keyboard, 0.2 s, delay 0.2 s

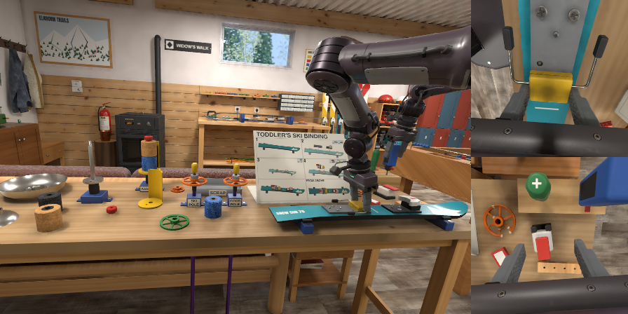R 716 194 1003, -4 98 17, 97 0 26, 66. L 444 316 723, 24 97 3, -14 0 99, 51. Base. Camera 385, 1 24 97, 100 -6 0

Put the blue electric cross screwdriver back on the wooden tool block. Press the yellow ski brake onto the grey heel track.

R> a5 f33 s10 i1 q1 L> x10
